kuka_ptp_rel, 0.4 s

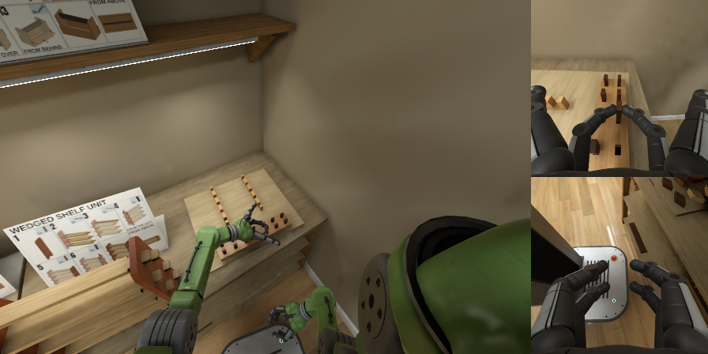R joints 36 -28 31 37 62 -87 -33, 183 -95 644, 0 71 -71, 100 0 0, 30, tips 18 -23 146, 18 23 146, -18 23 146, -18 -23 146. L joints -19 -2 39 34 91 -67 12, 504 -159 885, 16 -90 -41, -98 -18 0, 126, tips 18 102 130, 18 -101 130, -18 -10 146, -18 10 146. Torso joints 811. Base. Head -18 48. Camera 107 -25 1656, 64 -21 -74, -31 -95 0

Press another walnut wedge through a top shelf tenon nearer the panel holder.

R: PTP_REL {A1 -0.09, A2 0.07, A3 -0.02, A4 -0.05, A5 0.03, A6 0.03, A7 0.06}
R: GRIP(29.6)
L: PTP_REL {A1 2.13, A2 -10.88, A3 16.62, A4 9.44, A5 -3.03, A6 -10.35, A7 17.33}
